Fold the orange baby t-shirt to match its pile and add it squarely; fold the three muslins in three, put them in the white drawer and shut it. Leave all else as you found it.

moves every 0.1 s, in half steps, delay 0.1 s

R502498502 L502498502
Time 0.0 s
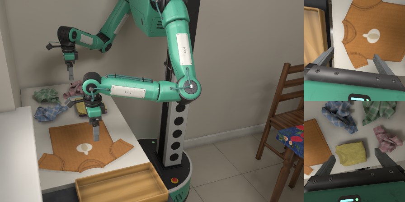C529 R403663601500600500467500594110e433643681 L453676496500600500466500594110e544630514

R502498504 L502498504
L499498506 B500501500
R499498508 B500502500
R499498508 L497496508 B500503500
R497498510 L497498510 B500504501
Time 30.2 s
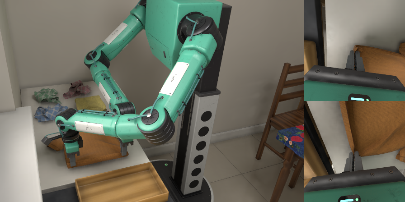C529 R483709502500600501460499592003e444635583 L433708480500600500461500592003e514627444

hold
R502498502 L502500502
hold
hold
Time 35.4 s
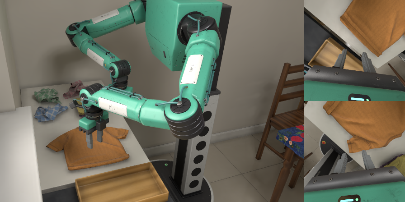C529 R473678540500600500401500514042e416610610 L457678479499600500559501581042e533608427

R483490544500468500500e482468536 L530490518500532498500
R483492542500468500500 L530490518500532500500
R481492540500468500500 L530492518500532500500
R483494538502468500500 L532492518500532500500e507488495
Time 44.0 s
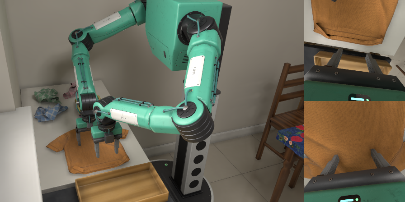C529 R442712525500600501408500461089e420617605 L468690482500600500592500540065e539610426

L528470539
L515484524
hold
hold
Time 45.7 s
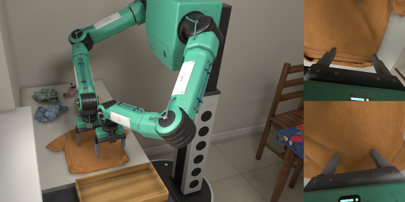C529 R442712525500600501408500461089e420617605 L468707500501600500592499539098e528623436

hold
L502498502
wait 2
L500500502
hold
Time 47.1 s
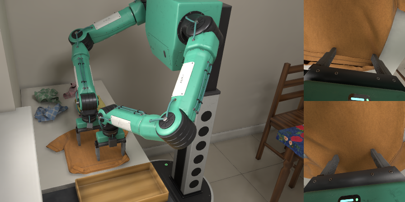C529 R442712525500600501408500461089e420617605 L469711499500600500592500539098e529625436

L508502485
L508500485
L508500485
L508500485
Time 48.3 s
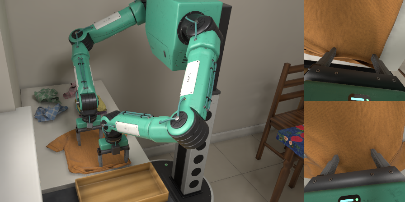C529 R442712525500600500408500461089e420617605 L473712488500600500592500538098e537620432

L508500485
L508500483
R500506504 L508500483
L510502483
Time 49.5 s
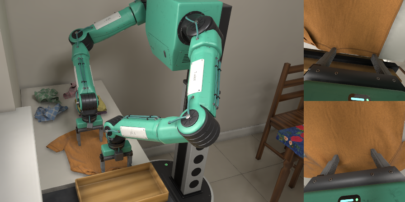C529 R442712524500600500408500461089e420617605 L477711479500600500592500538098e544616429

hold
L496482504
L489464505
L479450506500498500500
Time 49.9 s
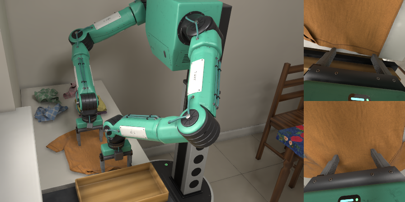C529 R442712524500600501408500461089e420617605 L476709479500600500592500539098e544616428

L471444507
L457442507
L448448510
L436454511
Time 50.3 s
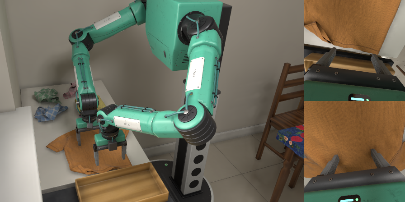C529 R442712524500600501408500461089e420617605 L469698480500600500592500540098e541613428

L432460510
L441472509
L453482507
L475492505
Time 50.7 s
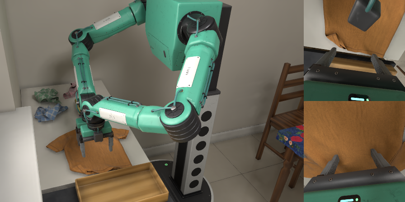C529 R442712524500600500408500461089e420617605 L456691482501600500592499540098e531613430

L492496503
hold
hold
L489502505500506500491
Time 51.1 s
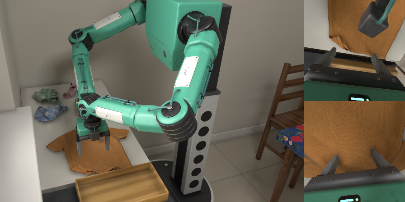C529 R442712524500600500408500461089e420617605 L454691482500600500592500540098e528613431

L477506509500512500471
L464514514500520500500
L458524515500524502479
L460534515500526502500e455512523
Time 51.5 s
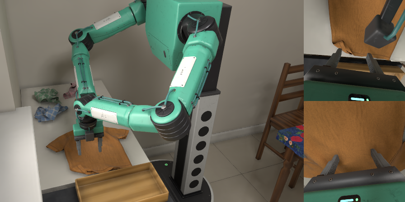C529 R442712524500600500408500461089e420617605 L448693484501600500595499530059e524614432

L466542514498526502490
L472548513500518500500
L480552514500510500497
L487548511
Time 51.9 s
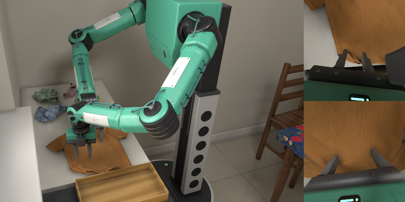C529 R442712524500600500408500461089e420617605 L441703486500600500599500515036e516617437

L493540507
L496522504
hold
hold
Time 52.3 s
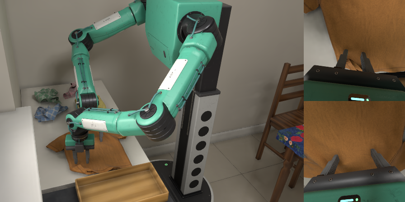C529 R442712524500600500408500461089e420617605 L440710487500600500599500514036e514622441

hold
L502498502
L502500502
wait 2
L500500502
L500502502
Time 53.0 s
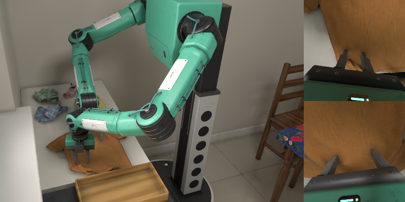C529 R442712524500600500408500461089e420617605 L440710487500600500599500514036e514622441

L500502498
L501500490
L502500484
L500500484
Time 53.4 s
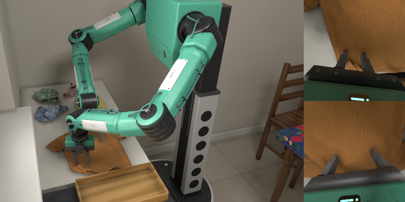C529 R442712524500600500408500461089e420617605 L440711486500600500599500514036e514622441

L500502484
L500500482
L500500482
L500500482
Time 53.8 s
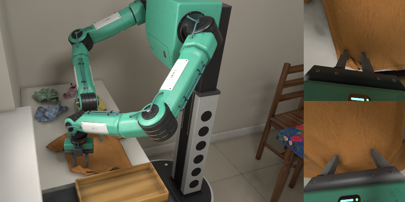C529 R442712524500600500408500461089e420617605 L440711483500600500599500514036e515621440

L500500482
L500500482
L500500482
L502500482
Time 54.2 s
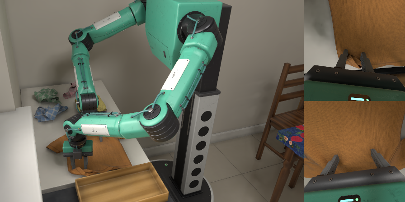C529 R442712524500600500408500461089e420617605 L440711479500600500599500514036e516621439

L502500482
L500500482
L500500482
L500500482
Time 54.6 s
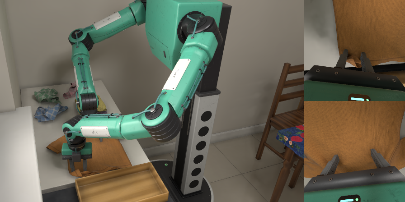C529 R442712524500600500408500461089e420617605 L440711475500600500599500514036e518620438

L500500482
L500500482
L500500482
L500500482
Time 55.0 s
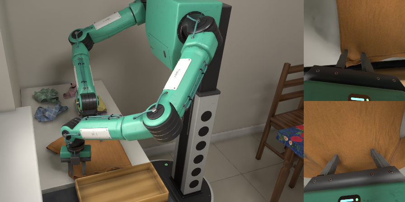C529 R442712524500600500408500461089e420617605 L439711471500600500599500514036e519620437

L500500482
L502500482
L502500482
L500500482
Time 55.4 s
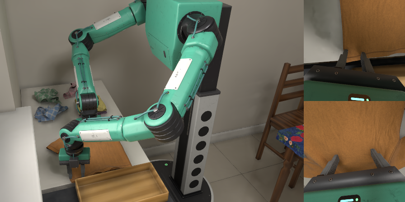C529 R442712524500600500408500461089e420617605 L439711467500600500599500514036e520619436

L500500486
hold
hold
hold
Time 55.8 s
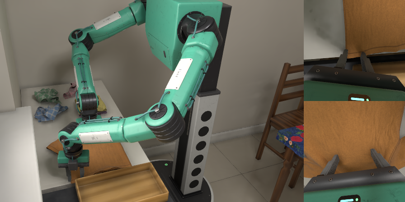C529 R442712524500600500408500461089e420617605 L439711464500600500599500514036e520619436

L504480504
L505460509
L510442517500496502500
L517432524500492500500
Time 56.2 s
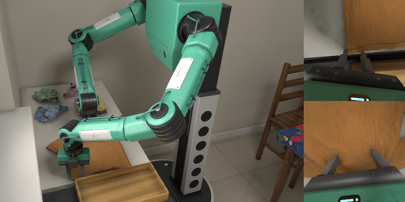C529 R442712524500600501408500461089e420617605 L440708464500600500599500514036e521617435

L529432532500488500500
L538436537500484500500
L549444542500482500500
L559446547500482500500
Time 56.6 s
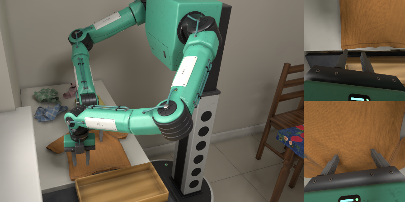C529 R442712524500600500408500461089e420617605 L445694470499600500598501522036e526612431

L570456554500484498500e530486485
L578464559500484498500e530488487
L568474552500486498500
L554484540500490498500
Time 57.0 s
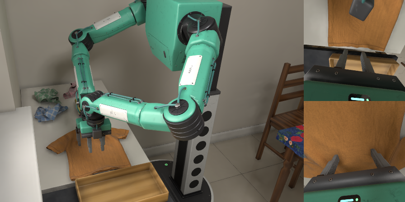C529 R442712524500600500408500461089e420617605 L459685480499600500594501534036e533609427

R500506504 L529494524
L511498509500498500500
hold
hold
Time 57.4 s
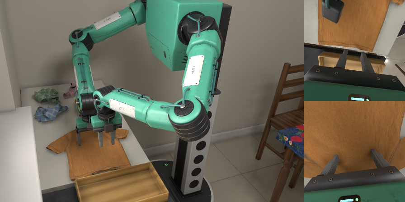C529 R442712524500600500408500461089e420617605 L467683486500600500592501539036e536609427

hold
R500504504
hold
L498498502
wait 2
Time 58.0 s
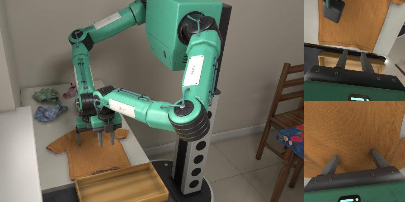C529 R442712524500600501408500461089e420617605 L466683486500600500592500539036e536609427

hold
R501484506500502500494 L508502503
R503462508500502500490 L514506502500500500497
R505440511498500500490 L522510503
R513430514498500500486 L528514505
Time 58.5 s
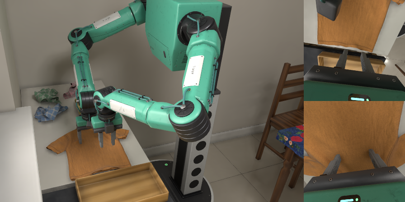C529 R442709525500600501408500462079e419615606 L467684485500600500592500539033e537610427

R516440518 L529518507
R522460521500500500493 L527520507
R527474527e491484511 L525520507
R538478533500500500493e493486511 L525520509
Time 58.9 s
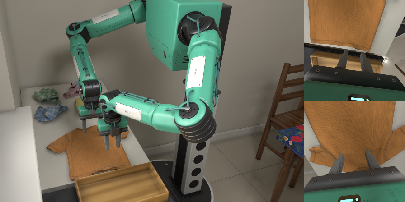C529 R445697528500600500408500462058e416610610 L473688486500600500592500539033e541611426

R548480538 L527520509
R557482543500500500493 L527522509
R567486548 L527524509500500498500
R574488553500500498493 L523522509
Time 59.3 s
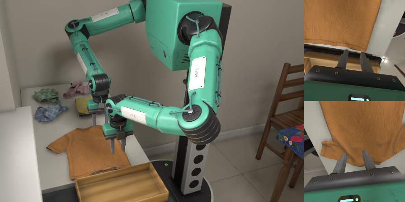C529 R455693535500600499408499462044e414608613 L478693487500600500592500539033e544612427

R580492558 L523524509
R586494560500500500497e506516503 L523524509
R574494553 L521520509
R556496539 L515514508
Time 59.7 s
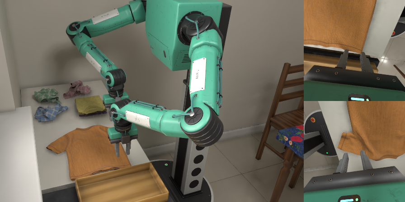C529 R471691546500600499408500462034e415611615 L483698489500600500592500539033e546614427

R532498522 L507508505
R513500510 L502502502
hold
R500500502
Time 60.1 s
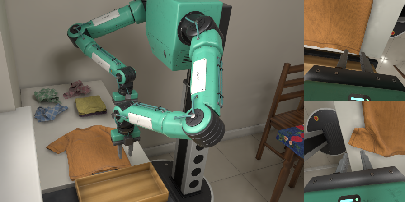C529 R479691551500600499408500462034e416613615 L485700489500600500592500539033e547615428

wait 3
L502498502
hold
hold
R504536500 L504518500
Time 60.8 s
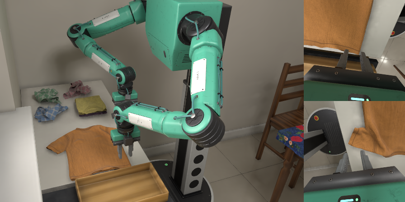C529 R479691551500600500408500462034e416613615 L485700489500600500592500539033e547615427

R508574497500498500500 L508536499
R513592495 L510546499500500502500
R513584495e525542489 L506542501
R508554499500500500500 L506526503
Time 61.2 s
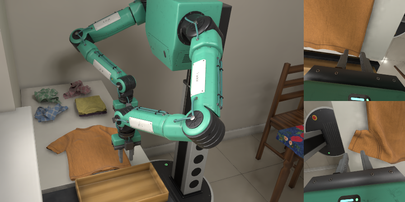C529 R480703550500600500408500461034e419620614 L486707489500600500592500539033e548617428

R504518500 L502508502
hold
hold
R500498502
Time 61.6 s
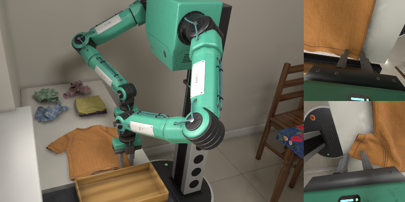C529 R481711550500600500408500461034e422624613 L486710489500600500592500539033e548618429

hold
R500500502
R502502502 L502500502
R502504502 L502504502
R502504502 L502504502
R502504502 L502504502500500500497
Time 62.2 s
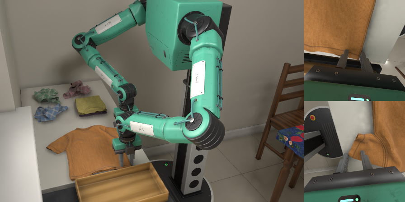C529 R481711550500600500408500461034e422624613 L487711489500600500592500539033e548619429

R502504502 L500504502500500500509
R500504502 L500504502
R500504502 L502504502
hold
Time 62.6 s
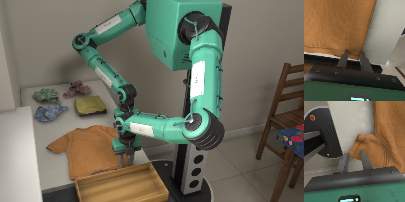C529 R481712550500600500408500461034e422625613 L486712489500600500592500539032e548619430

hold
R500502502
R500504502 L502504502
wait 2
R500504502500500500490 L502504502500500498490
R500502502500500500490 L502502502500500498490
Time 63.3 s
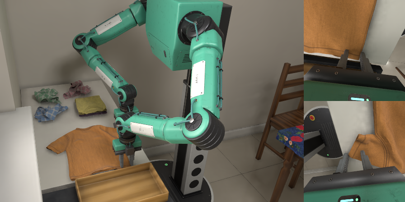C529 R481712550500600500408500461034e422625613 L486712489499600500592501539032e548619430

R500504502500500498490
L504504502
R502502504500500500490 L504504502500500500491
R502504504500500500490
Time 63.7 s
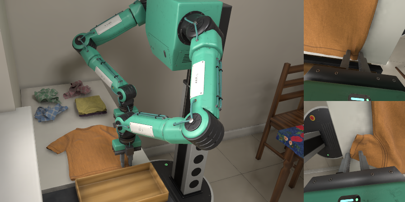C529 R481712550500600500408500461024e422625613 L486712489500600500592501539022e547619430

R502504502500500500503
hold
R502504502500500500491 L504502502500500498495
L504504500
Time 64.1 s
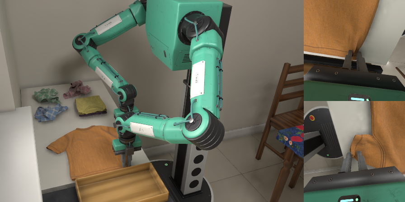C529 R481712550500600500408500461017e422625613 L486712489499600500592501539013e548619430

hold
hold
R502502504500500498495 L502504502500500500495
hold
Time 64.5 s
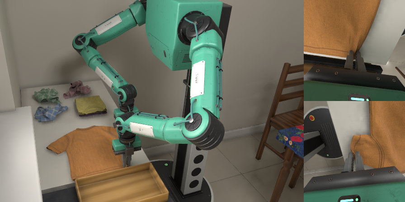C529 R481712550500600500408499461007e422625613 L486712489499600500592501539007e548619430

R500504504
hold
hold
L504502500
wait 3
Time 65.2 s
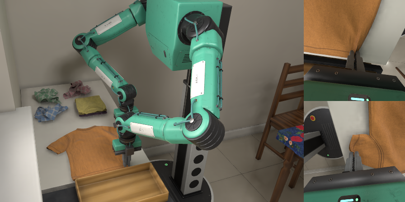C529 R481712550500600500408500461003e422625613 L486712489499600500592501539003e548619430

R500494502 L502498500
R496480502502500500500 L502490500500498498500
R492464501 L498482500
R488454499 L496476498
R484452496502500498500 L496476500500500496500
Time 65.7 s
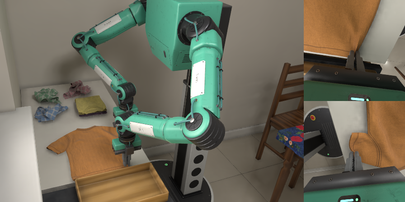C529 R480709550500600500408501461003e421623613 L486710488500600500592500539003e548618429

R480454496502500496500 L494478499501500494500
R473456491503500492500 L492482499503500492500
R469460490503500492500 L490484497503500490500
R465466488503500492500 L488486497503500490500
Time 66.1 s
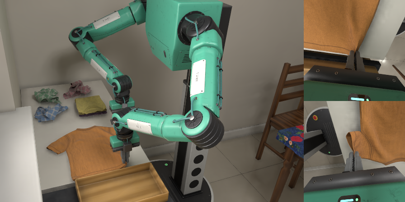C529 R476699548503600502408504461003e417616615 L485706488504600501592496539003e547617428

R465472490503500490500 L488490497503500492500
R461476487503500488500 L490492497503500490500
R459482485503500488500e489476507 L490494497503500488500
R455486485505500489500 L488494497503500488500
